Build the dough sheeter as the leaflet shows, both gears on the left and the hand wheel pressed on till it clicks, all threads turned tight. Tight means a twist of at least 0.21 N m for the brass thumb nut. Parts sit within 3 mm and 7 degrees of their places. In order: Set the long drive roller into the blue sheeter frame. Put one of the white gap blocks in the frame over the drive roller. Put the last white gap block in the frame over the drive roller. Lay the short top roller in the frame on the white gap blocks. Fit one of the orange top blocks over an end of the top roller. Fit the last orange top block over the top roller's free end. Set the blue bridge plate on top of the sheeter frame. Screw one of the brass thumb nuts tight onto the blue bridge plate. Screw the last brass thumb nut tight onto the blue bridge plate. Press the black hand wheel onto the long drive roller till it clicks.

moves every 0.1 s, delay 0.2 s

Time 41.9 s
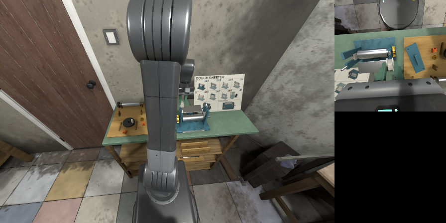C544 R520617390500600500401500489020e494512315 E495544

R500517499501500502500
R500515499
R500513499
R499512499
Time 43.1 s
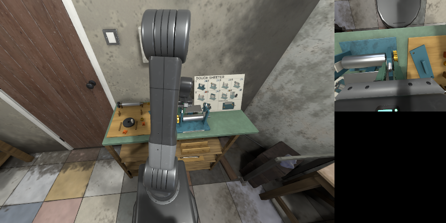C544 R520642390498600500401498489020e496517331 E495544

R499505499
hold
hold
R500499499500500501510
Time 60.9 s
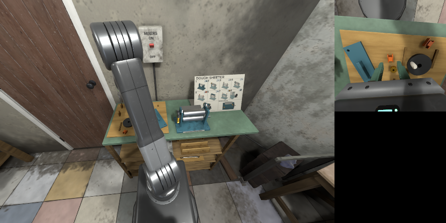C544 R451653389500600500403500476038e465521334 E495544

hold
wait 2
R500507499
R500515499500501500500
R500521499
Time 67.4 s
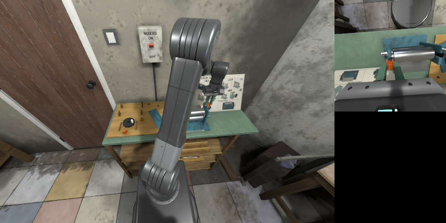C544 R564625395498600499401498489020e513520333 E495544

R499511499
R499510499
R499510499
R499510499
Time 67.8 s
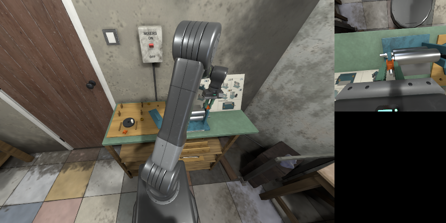C544 R564630395498600499401498489020e514522336 E495544

R499509499
R499505499
hold
hold
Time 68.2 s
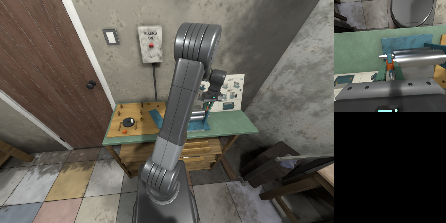C544 R564634395498600499401498489020e515523337 E495544

R499499499500500500510
hold
hold
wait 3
R499498499
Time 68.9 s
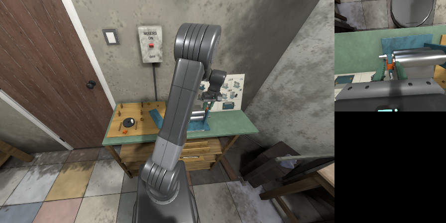C544 R564634395498600499401498489030e515523337 E495544

R499490499
R499481499500499500500
R495473499500497500500
R489470498500495500500
R478479495500489500500
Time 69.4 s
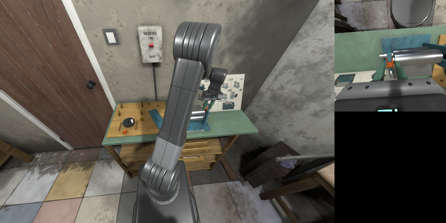C544 R564628395498600499401497488030e513521334 E495544

R468492493500484500500
R465499493500482500500
R467500494500482500500
R466500494500482500500
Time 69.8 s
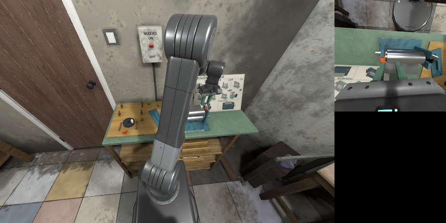C544 R553621393498600498405498470030e506517328 E495544

R463499493500482500500
R464499493500482500500
R467499493500482501500
R468500494500481501500
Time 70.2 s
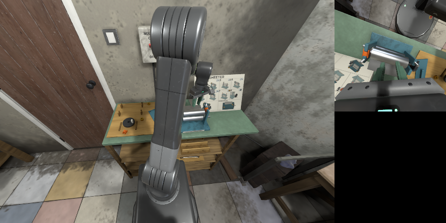C544 R538621391499600498417498444030e499514322 E495544

R468500494501481500500
R469500494501482500500
R470499494500483501508
R466501494500484501500
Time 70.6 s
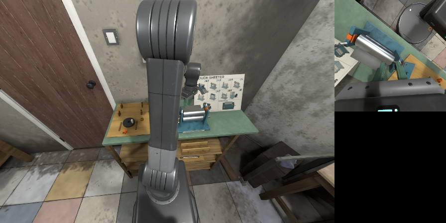C544 R524621388500600498436498423030e495512316 E495544

R463504493500485500500
R465506493500484500500
R469508494500483501500
R469510494500482501500
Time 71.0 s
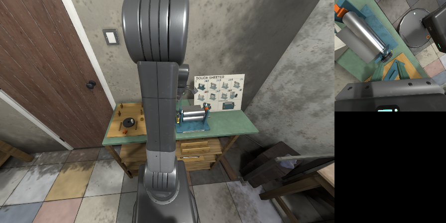C544 R509623386500600498457498410038e491511313 E495544

R467511494501481500500
R466511494501481500500
R466511494500482501500
R466512494500482501500
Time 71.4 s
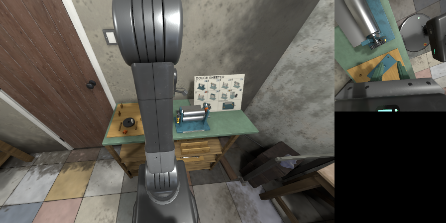C544 R495627383501600499484499401038e487511312 E495544

R466512494500481501500
R466511493500481501500
R466511493500482500500
R465512493500482500500
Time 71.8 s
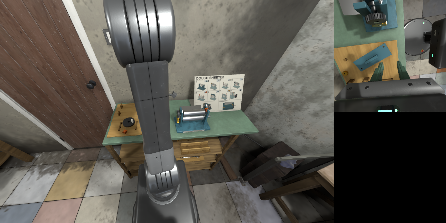C544 R480633381500600499513499401038e483512313 E495544

R465512494501481501500
R466511494501481501500
R467511494500482501500
R466511494500482501500
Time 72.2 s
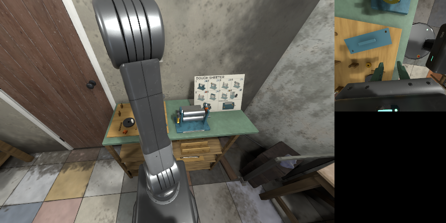C544 R465638378501600499540499408038e477513316 E495544

R466511494500482501500
R466511494500482501500
R466512494500481501500
R466512494500481501500
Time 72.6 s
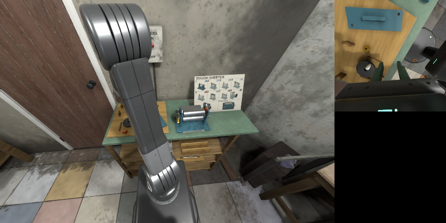C544 R450643376501600500564499423038e470515319 E495544

R466511494500482501500
R467511494500482501500
R468510494500483501500
R473509494500485501500
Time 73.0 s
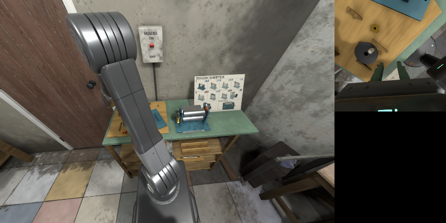C544 R434648373500600500583500445038e460518322 E495544

R478507496500488501500
R485505497500492500500
R491503498500495500500
R496501499500497501500
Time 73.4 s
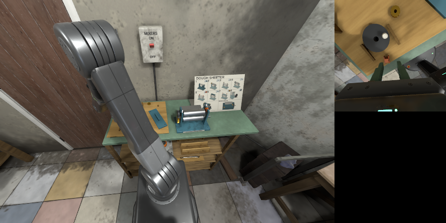C544 R422653371500600500593500464038e453521323 E495544

hold
R501499499
hold
hold
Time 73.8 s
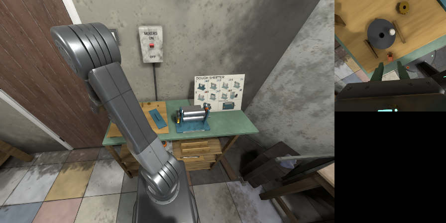C544 R421653371500600500594500467038e453521323 E495544

hold
R502499500
R503499500
R503500499
R502500499
hold
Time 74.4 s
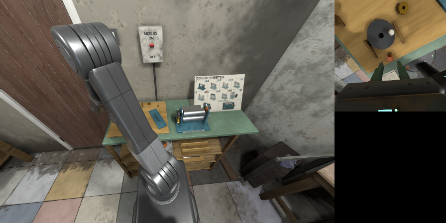C544 R422653371500600500594500467038e453521323 E495544

hold
R501507500
R500515500
R500521500
R500523500500501500500
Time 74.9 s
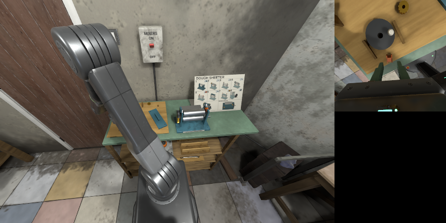C544 R422656371500600500594500467038e451523325 E495544

R500520500
R501513500
R501506499
hold
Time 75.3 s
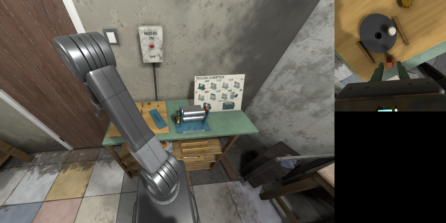C544 R421665371500600499594500466038e446527330 E495544

hold
hold
R501499500500500500462
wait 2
R501500499
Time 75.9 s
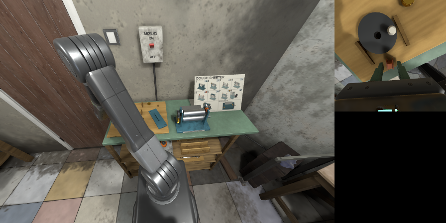C544 R421665371500600499594500466038e445527330 E495544

hold
hold
R501495499
R501488499
R505482500501502500500
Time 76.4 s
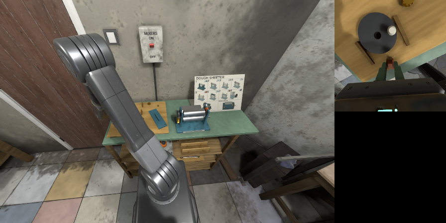C544 R421665371500600499594500466020e446527329 E495544

R510479502501506500500
R516481503500511500500
R520486503499515500500
R522489503500517500500
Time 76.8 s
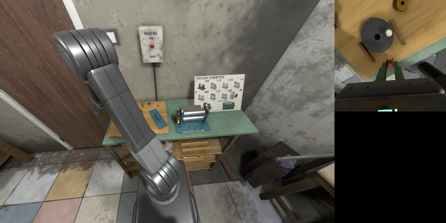C544 R424658371500600500592500460020e452522326 E495544

R523489505500518500500
R524489505500518500500
R525490504500518500500
R524490504500518499500
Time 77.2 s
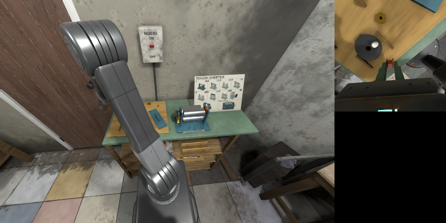C544 R433653373499600500578500437020e460519324 E495544

R523489504500518499500
R523490504500518500500
R524490504500518500500
R523490504500518500500
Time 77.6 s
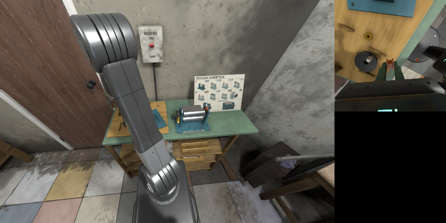C544 R444648375500600500558500418020e467517322 E495544

R523490504500518500500
R523490504500518499500
R524490504500518499500
R524489504500517500500
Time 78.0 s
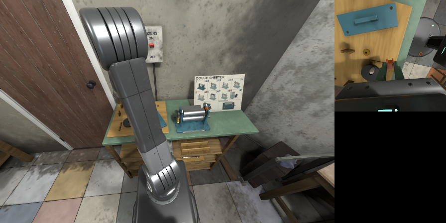C544 R454644377499600500533500406020e473515320 E495544

R524489504500517500500
R524489504500518500500
R524490504500518500500
R524490504500518499500
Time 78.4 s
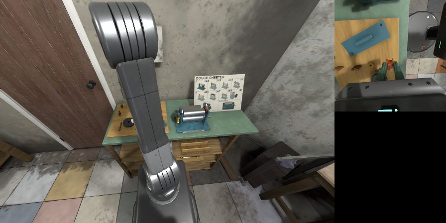C544 R464639379499600500506500400020e478513317 E495544

R523490505500518499500
R522490504500518500500
R522490504500518500500
R523490504500518499500
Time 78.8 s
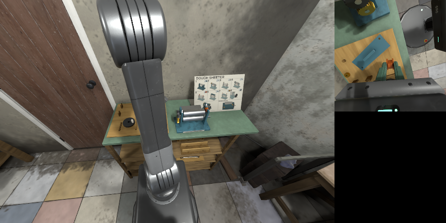C544 R476635382499600500475500403020e482512315 E495544

R523490504500518499500
R523490504500518500500
R523490504500518500500
R523490504500518500500
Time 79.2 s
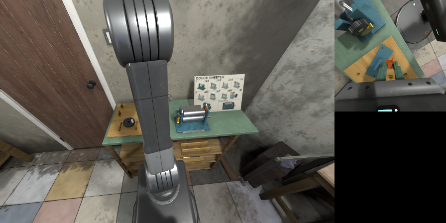C544 R484631383499600500452500412020e486511313 E495544

R523489504500517499500
R523490504500517499500
R522490504500518500500
R522490505501518500500
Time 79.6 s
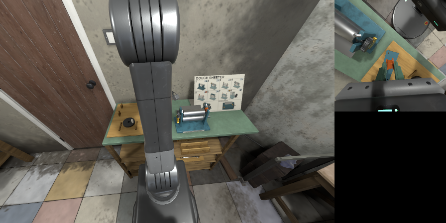C544 R495626385500600500430500428020e488511312 E495544

R523490504500518499500
R524490504500518500500
R524490504500518500500
R523492504500518500500
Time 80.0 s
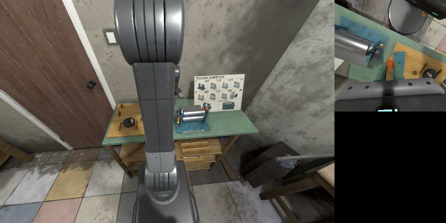C544 R506621388499600500412500453020e490511312 E495544

R522494504500517499500
R520496503500515499500
R516498503500513500500
R512500502500510500500
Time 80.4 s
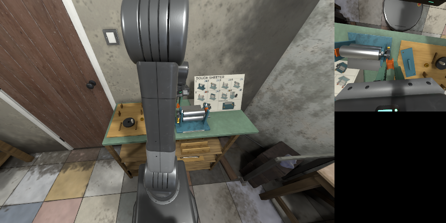C544 R515619389500600501403500475020e493512314 E495544

R508500501500507500500
R505500500
hold
hold
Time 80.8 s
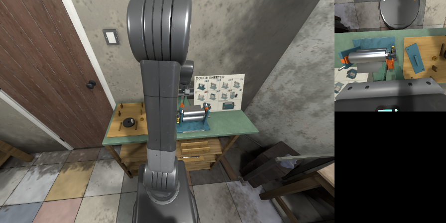C544 R520619390500600500401500489020e494512316 E495544

hold
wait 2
R498500500
hold
hold
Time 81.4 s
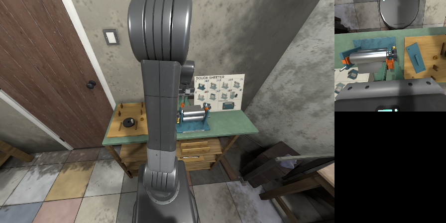C544 R520619391500600500401500488020e494512316 E495544

R500499499500501500500
hold
hold
hold
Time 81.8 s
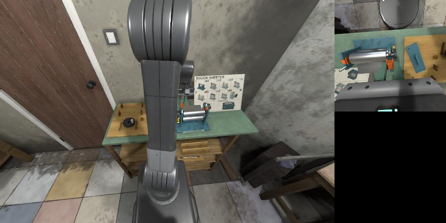C544 R520619391500600500401500489020e494512316 E495544

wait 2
R499507499
R500514499
R500516499501500499500
R500515499
R499513499
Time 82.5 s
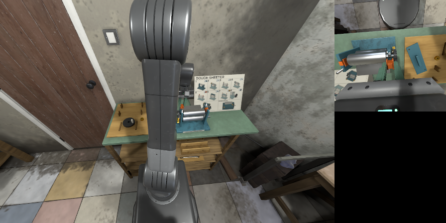C544 R520624390500600501401500489020e494513318 E495544

R500511499
R500511499
R500512499
R500511499
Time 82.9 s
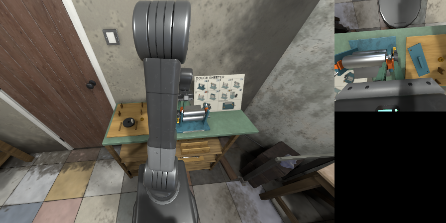C544 R520629390500600501401501489020e494513321 E495544

R500509499
R500506499
hold
R499500499
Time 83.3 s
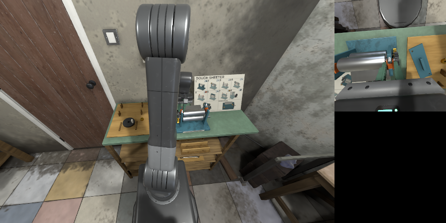C544 R520634390500600501401501489020e495514324 E495544

hold
R499500499500500500510
hold
R500500500
hold
R500499499
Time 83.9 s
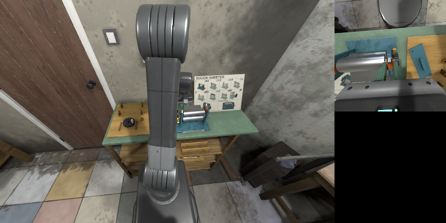C544 R520634390500600501401500489029e495514324 E495544

R500493499
R499484499
R497473500500499500500
R493469500500498500500
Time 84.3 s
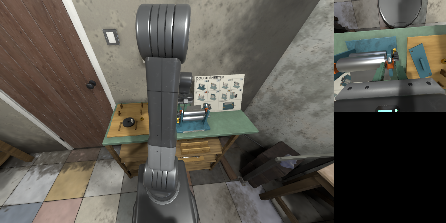C544 R520630390500600501401500489030e494514322 E495544

R478485501500493500500
R463505503500489500500
R456518503499487500500
R456522503499487500506
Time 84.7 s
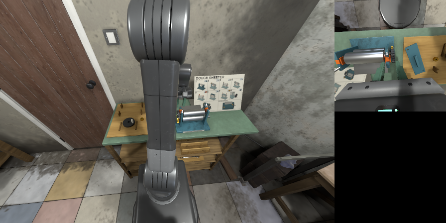C544 R513623391500600501402501482030e491512317 E495544

R458523502500488500500
R461521502500489501500
R468518501500490501500
R475514501500492501500
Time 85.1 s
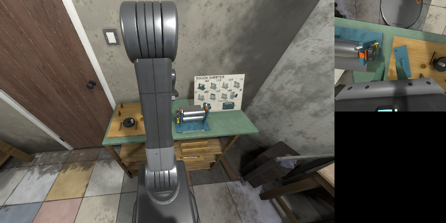C544 R492634392501600500408501462034e486514323 E495544

R482510501500494500500
R488506500500496500500
R494503499
hold
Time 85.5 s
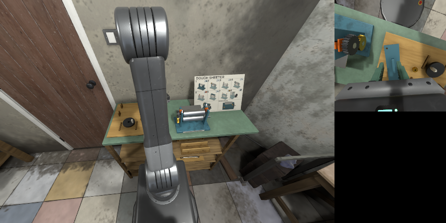C544 R484639393501600500412501453036e482516327 E495544

hold
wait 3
R501499500
hold
hold
